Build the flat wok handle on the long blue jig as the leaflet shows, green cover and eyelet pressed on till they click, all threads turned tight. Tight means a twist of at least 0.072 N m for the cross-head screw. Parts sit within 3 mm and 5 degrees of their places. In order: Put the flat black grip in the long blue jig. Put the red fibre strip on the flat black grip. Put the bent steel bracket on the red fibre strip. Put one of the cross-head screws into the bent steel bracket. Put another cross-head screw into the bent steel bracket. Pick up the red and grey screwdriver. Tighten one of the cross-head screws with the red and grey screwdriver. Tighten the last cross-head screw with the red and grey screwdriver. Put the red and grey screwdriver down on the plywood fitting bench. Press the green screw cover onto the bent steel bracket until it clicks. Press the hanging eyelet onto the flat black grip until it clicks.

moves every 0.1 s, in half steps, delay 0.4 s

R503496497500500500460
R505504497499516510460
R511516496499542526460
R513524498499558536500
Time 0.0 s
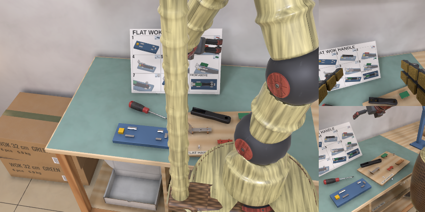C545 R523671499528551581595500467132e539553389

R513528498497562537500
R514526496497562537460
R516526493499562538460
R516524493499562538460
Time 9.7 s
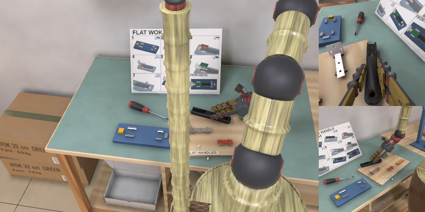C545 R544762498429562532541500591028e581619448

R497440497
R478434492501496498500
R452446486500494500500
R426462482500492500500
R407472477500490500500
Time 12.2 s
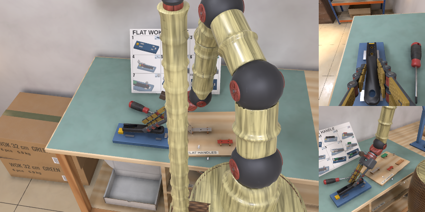C545 R472754478426566512518501598028e531609439

R497506500
R498506499502500501500
R498506499502500504500
R500506497
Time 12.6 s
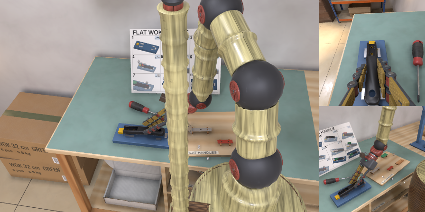C545 R472757477427567513518501598028e531610440

R501508498500500506500
R501506498502500507500
hold
hold
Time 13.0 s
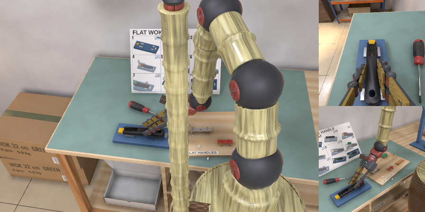C545 R472759477426566513518500598028e530612442

hold
R501500498500500500514
hold
hold
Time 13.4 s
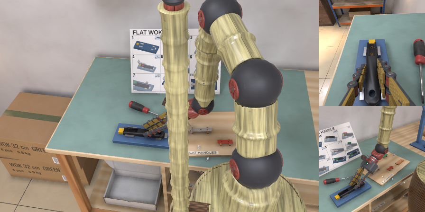C545 R472760477423562514518500598028e531615444

hold
hold
hold
hold
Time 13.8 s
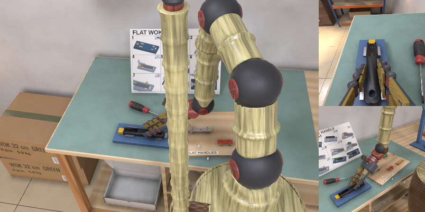C545 R472760477423562514517500598028e531616444

R501496498
hold
hold
hold
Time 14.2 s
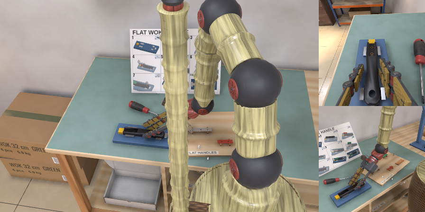C545 R472761477423563514518500598041e531616444

R503468497500500500493
R508440496500500497500
R535438490499498483500
R564454483496496471500
